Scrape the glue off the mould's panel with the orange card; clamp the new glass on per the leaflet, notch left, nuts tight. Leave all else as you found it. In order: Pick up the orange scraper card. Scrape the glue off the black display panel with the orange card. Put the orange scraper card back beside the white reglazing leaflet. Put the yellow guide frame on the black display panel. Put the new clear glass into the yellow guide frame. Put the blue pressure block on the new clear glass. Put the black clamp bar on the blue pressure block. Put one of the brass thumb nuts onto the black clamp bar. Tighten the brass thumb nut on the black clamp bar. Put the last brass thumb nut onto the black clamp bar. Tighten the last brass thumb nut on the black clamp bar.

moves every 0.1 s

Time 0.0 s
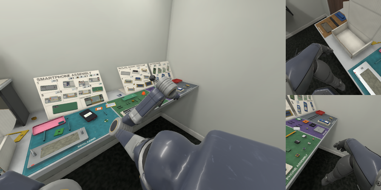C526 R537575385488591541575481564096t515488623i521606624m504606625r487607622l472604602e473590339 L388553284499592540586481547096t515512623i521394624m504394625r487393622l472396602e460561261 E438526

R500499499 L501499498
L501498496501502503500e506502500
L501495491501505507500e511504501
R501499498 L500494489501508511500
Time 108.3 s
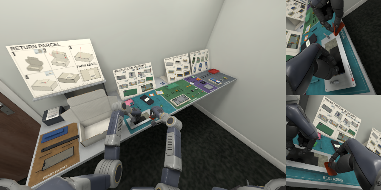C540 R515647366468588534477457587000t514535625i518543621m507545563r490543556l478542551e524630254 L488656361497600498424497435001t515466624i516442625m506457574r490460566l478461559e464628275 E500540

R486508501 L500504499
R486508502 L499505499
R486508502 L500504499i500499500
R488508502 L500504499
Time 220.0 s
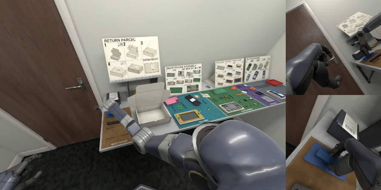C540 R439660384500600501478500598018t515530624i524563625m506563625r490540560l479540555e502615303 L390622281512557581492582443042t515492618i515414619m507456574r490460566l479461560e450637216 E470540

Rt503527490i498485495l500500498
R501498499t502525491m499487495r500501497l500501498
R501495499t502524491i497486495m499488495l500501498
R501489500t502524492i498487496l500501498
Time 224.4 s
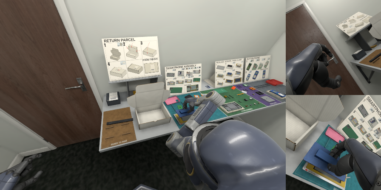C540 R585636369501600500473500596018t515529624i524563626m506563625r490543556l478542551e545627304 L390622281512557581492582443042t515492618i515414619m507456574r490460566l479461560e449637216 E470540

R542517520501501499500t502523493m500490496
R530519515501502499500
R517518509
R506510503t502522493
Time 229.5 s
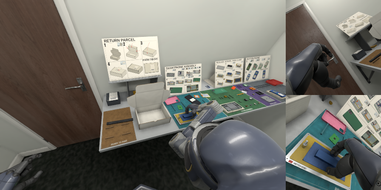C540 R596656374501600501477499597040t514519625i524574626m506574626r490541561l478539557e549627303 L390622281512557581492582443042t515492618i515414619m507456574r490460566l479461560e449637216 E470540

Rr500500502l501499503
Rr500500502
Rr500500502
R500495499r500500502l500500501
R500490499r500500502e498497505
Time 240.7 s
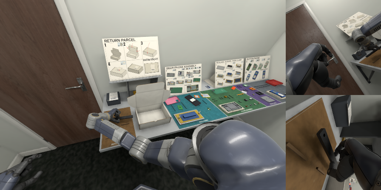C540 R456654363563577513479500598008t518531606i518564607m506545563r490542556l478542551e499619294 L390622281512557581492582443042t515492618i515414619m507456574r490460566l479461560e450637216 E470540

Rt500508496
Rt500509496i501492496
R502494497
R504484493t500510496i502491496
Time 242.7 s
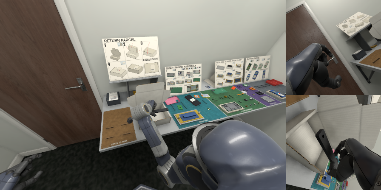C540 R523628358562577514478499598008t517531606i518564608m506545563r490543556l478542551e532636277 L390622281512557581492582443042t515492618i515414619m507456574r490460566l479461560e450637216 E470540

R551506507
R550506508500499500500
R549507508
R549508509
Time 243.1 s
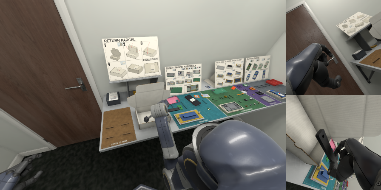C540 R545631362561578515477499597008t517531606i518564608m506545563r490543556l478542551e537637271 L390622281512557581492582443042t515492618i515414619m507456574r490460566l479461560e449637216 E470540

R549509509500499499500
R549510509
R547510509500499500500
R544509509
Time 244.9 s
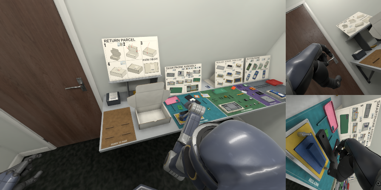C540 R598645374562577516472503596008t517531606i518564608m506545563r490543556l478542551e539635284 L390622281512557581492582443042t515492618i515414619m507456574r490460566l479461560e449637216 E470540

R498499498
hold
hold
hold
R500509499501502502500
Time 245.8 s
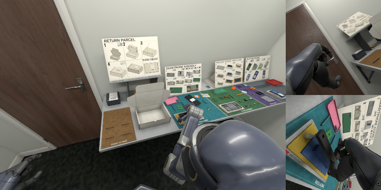C540 R597651374561578515475501597008t517531606i518564608m506545563r490543556l478542551e538636281 L390622281512557581492582443042t515492618i515414619m507456574r490460566l479461560e449637216 E470540

hold
hold
R499500499501500499500
R499501499
R500501498
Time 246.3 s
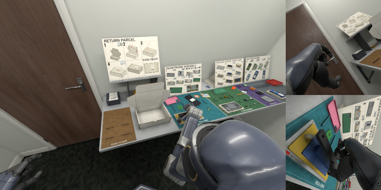C540 R597651374562577516475501597008t517531606i518564608m506545563r490543556l478542551e538636280 L390622281512557581492582443042t515492618i515414619m507456574r490460566l479461560e449637216 E470540

R501502499
R501502499
R500502499
hold
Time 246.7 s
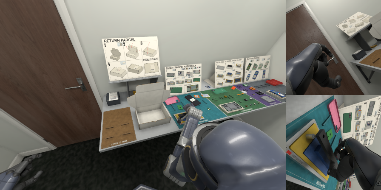C540 R597652374562577516475501597008t517531606i518564608m506545563r490543556l478542551e538636279 L390622281512557581492582443042t515492618i515414619m507456574r490460566l479461560e449637216 E470540

hold
hold
R500503499
R500505499
R500506499
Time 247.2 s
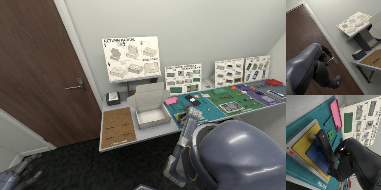C540 R597654374562577515475501597008t517531606i518564608m506545563r490543556l478542551e538636279 L390622281512557581492582443042t515492618i515414619m507456574r490460566l479461560e449637216 E470540

R500506499
R500505499
R500503499
R500501499
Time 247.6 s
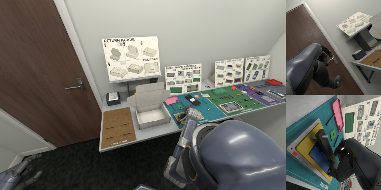C540 R597656374562577515475501597008t517531606i518564608m506545563r490543556l478542551e538636278 L390622281512557581492582443042t515492618i515414619m507456574r490460566l479461560e449637216 E470540

hold
hold
Rt500505498i500495498
Rt501500500i500499500
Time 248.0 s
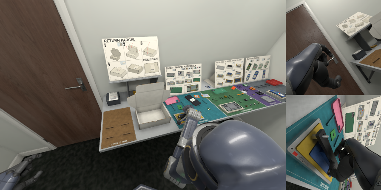C540 R597656374562577516475501597008t517531607i518564608m506545563r490543556l478542551e538636278 L390622281512557581492582443042t515492618i515414619m507456574r490460566l479461560e449637216 E470540

Rt500498500i500502500
Rt500497500i500503500
Rt499496501i500504500
Rt499493501i499506500m500499503r500499502l500499501
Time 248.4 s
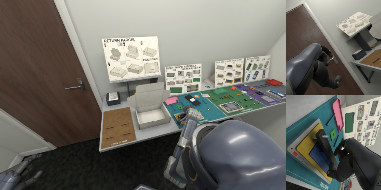C540 R597656374562577516475501597014t517527607i518568608m506545563r490543556l478542551e538636278 L390622281512557581492582443042t515492618i515414619m507456574r490460566l479461560e449637216 E470540

Rm500499507r500500504l500499504
Rt500497499m500498507r500499504l500499503
Rm500500506l501499505
Rm500500505r500497504
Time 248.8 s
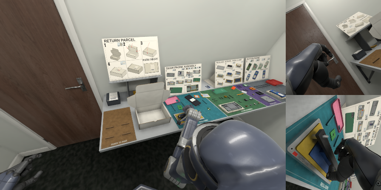C540 R597656374562577516475501597020t517522607i517572608m506543571r490542561l478540556e538636278 L390622281512557581492582443042t515492618i515414619m507456574r490460566l479461560e449637216 E470540

Rr500498504l501499504
R500498499r500499505l500500502
R500495499r500500502
R500491499r500500502l500500501
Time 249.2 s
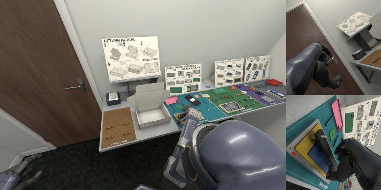C540 R597655374562577516475501597020t517522606i517572608m506543574r490540565l478540559e538636278 L390622281512557581492582443042t515492618i515414619m507456574r490460566l479461560e449637216 E470540

R500484499
R500475499
R501471499
R501473499
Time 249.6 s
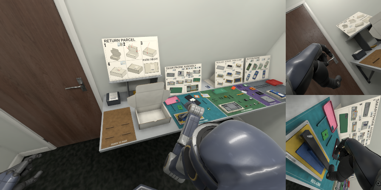C540 R597644374562577516475501597020t517522606i517572608m506543574r490540566l479539560e538636282 L390622281512557581492582443042t515492618i515414619m507456574r490460566l479461560e449637216 E470540

R500481499
hold
hold
R500499499
hold
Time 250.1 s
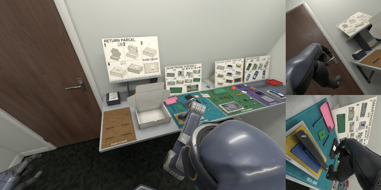C540 R597641374562577516475501597020t517522606i517572608m506543574r490540566l479539560e539635284 L390622281512557581492582443042t515492618i515414619m507456574r490460566l479461560e449637216 E470540

R495495497
R486489494
R479484491
R476482490
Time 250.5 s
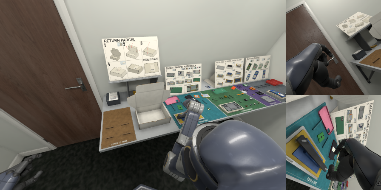C540 R591637372562577516475501597020t517522606i517572608m506543574r490540566l479539560e538636282 L390622281512557581492582443042t515492618i515414619m507456574r490460566l479461560e449637216 E470540

R481486493
R492494496
hold
hold
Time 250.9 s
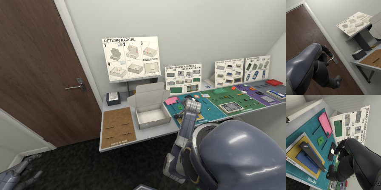C540 R586634370562577516475501597020t517522606i517572608m506543574r490540566l479539560e537636281 L390622281512557581492582443042t515492618i515414619m507456574r490460566l479461560e449637216 E470540

hold
hold
hold
B499496501
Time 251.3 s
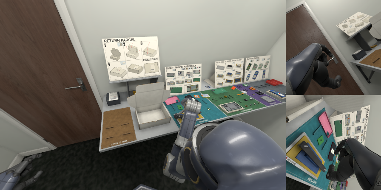C540 R587634370562577516475501597020t517522606i517572608m506543574r490540566l479539560e537636281 L390622281512557581492582443042t515492618i515414619m507456574r490460566l479461560e449637216 E470540

B498490503
R502500500 B497483506
B495477508
B494470510
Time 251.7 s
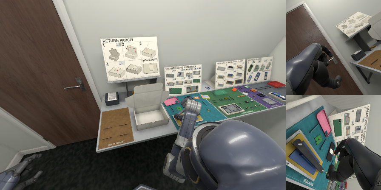C540 R587634370562577516475501597020t517522606i517572608m506543574r490540566l479539560e537636281 L390622281512557581492582443042t515492618i515414619m507456574r490460566l479461560e449637216 E470540

B493463512
B492457514
B491453515
B490448517
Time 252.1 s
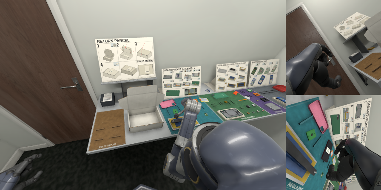C540 R587634370562577516475501597020t517522606i517572608m506543574r490540566l479539560e535636280 L390622281512557581492582443042t515492618i515414619m507456574r490460566l479461560e447637216 E470540

B490443519
B489439520
B488437521
B488434522
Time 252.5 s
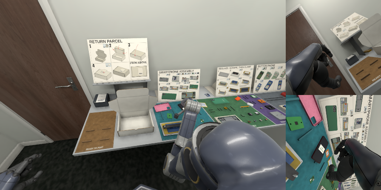C540 R587634370562577516475501597020t517522606i517572608m506543574r490540566l479539560e534636280 L390622281512557581492582443042t515492618i515414619m507456574r490460566l479461560e446637216 E470540

B488432522
B488432522
B487432523
B487431523
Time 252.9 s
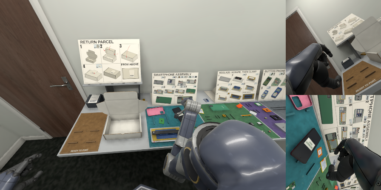C540 R587634370562577515475501597020t517522606i517572608m506543574r490540566l479539560e534636280 L390622281512557581492582443042t515492618i515414619m507456574r490460566l479461560e446637216 E470540

B488432522
B488435521
B489438521
B489440520
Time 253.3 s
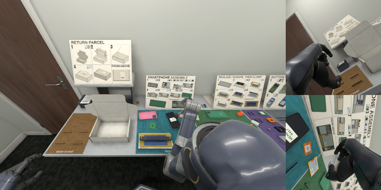C540 R586634371562577515475501597020t517522606i517572608m506543574r490540566l479539560e534636280 L389622281512557581492582443042t515492618i515414619m507456574r490460566l479461560e446637216 E470540

B490444518
B490449517
B491454516
B492459514
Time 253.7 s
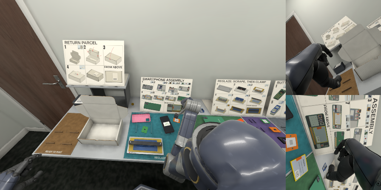C540 R586634370562577516475501597020t517522606i517572608m506543574r490540566l479539560e535636280 L389622281512557581492582443042t515492618i515414619m507456574r490460566l479461560e446637216 E470540

B494465511
B495471509
B496478507
B497485505
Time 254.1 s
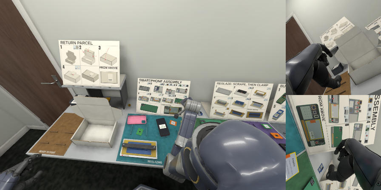C540 R586634370562577515475501597020t517522606i517572608m506543574r490540566l479539560e536636281 L389622281512558581492582443042t515492618i515414619m507456574r490460566l479461560e448637216 E470540

B498492503
hold
hold
hold
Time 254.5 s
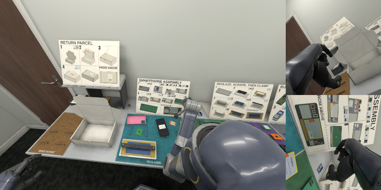C540 R586634370562577516475501597020t517522606i517572608m506543574r490540566l479539560e537636281 L390622281512557581492582443042t515492618i515414619m507456574r490460566l479461560e449637217 E470540

hold
hold
hold
Rt500498503i499503505m500500504
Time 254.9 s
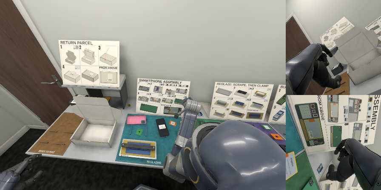C540 R587634370562577516475501597020t517522607i517572608m506543574r490540566l479539560e537636281 L390622281512557581492582443042t515492618i515414619m507456574r490460566l479461560e449637216 E470540

Rt501491512i500513514m499504521
Rt500479517i501525516m499526542
Rt500471512i504525510m500550543
Rt501477504i505515502m501556526
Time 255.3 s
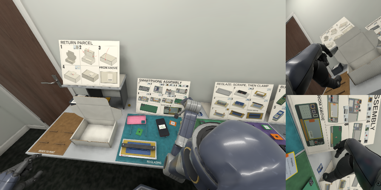C540 R587634370562577516475501597080t517496624i519601625m505580623r490540566l479539560e537636281 L390622281512557581492582443042t515492618i515414619m507456574r490460566l479461560e449637216 E470540

Rt498487499i506507499m501533507
Rm501516500
hold
hold
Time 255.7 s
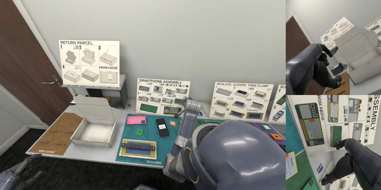C540 R587634370562577516475501597096t515488623i524605625m506605625r490540566l479539560e537636281 L390622281512557581492582443042t515492618i515414619m507456574r490460566l479461560e449637216 E470540

R480500494500501505500t500508501i500491501m500490500
R460500490499501509500t500511501i500488501m500488500
R453500489499501510500t500514501i500488500m500488500
R453500491499502511500t500513500i500490500m500488500
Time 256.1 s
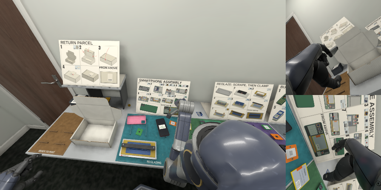C540 R570634367552584514476499597075t515501624i524591626m506592625r490540566l479539560e536636277 L390622281512557581492582443042t515492618i515414619m507456574r490460566l479461560e449637216 E470540

R452501495498502511500t500513500i500489500m500488500
R452501500498502511500t500513500i500489500m500488500
R451501503499502511500t500512500i500489500m500488500
R451501505499502511500t500503500i500499500m500498500
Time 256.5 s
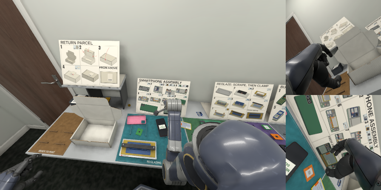C540 R548635367538592511480497598045t515517624i524577626m506576625r490540566l479539560e535636277 L390622281512557581492582443042t515492618i515414619m507456574r490460566l479461560e449637216 E470540

R451501506499501511500t501515498i499493499m500493498r500501498l500500498
R451501506499501511500t500503500i500496500m500497500r500501500l501500500
R451501505499502511500t500501500i500497500m500498500
R451502506499502511500t500512498i500492499m500492499r500500499l500500499
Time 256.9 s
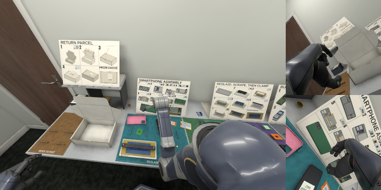C540 R525636370523597508483496598036t515522624i524573625m506573625r490541566l479539559e532635281 L390622281512557581492582443042t515492618i515414619m507456574r490460566l479461560e450637216 E470540

R453502506499501511500t500498500i500499500m500500501r500499500l500500501
R454501507499501510500l500500501
R457501507499501508500r500500501l500500501
R460501507499501506500i500502500m500501500
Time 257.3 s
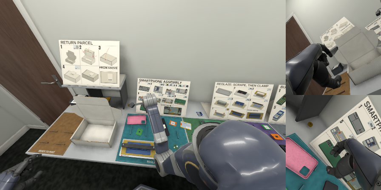C540 R505637373510599506485495599037t515521624i524572625m506573626r490540566l479539560e527634286 L390622281512557581492582443042t515492618i515414619m507456574r490460566l479461560e450637216 E470540

R462501507500501506500i500501500
R463502507500501506500
R463502507500501506500
R465501507500501506500
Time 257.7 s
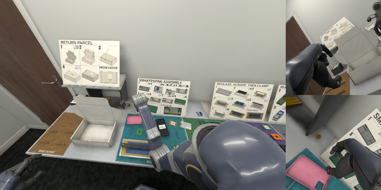C540 R488638377501600505488495599038t515520624i524573625m506573626r490540566l479539560e522631290 L390622281512557581492582443042t515492618i515414619m507456574r490460566l479461560e450637216 E470540

R479500504
hold
R501499499
hold
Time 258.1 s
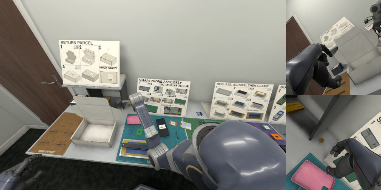C540 R484638378500600506488494599038t515520624i524573625m506573626r490540566l479539560e520630291 L390622281512557581492582443042t515492618i515414619m507456574r490460566l479461560e450637216 E470540

R501500499
hold
hold
R501500499
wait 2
R497499505498499500500
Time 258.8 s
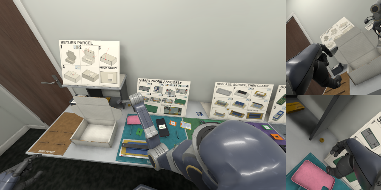C540 R484639378500600506488494599038t515520624i524573625m506573626r490540566l479539560e520630291 L390622281512557581492582443042t515492618i515414619m507456574r490460566l479461560e450637216 E470540

R492499511496499500500
R488499515496499500500
R484500516496499500500
R482501516497500501500
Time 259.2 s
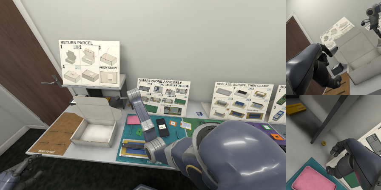C540 R479639383500600499486501599038t515520624i524573625m506573626r490540566l479539560e516626298 L390622281512557581492582443042t515492618i515414619m507456574r490460566l479461560e450637216 E470540

R481503514498500502500
R481506513499500502500
R483509513
R488513512502502501500
